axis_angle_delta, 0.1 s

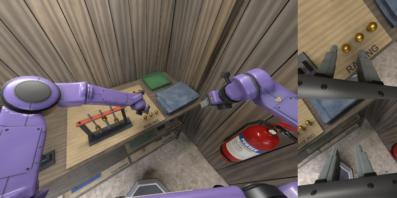R 423 -319 315, 43 0 -90, 0 -100 0, 32. L 552 -11 126, 38 -17 -91, -42 -91 -1, 40. Base. Head -5 46. Camera 131 -8 683, 69 -6 -72, -9 -100 0

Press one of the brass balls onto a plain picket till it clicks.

right position: 0.0 0.0 0.0
left position: 0.1 -0.2 -3.5; rotation: -0.13 -0.11 0.99 4.1
base: 0.0 0.0 0.0
head: -0.1 0.0
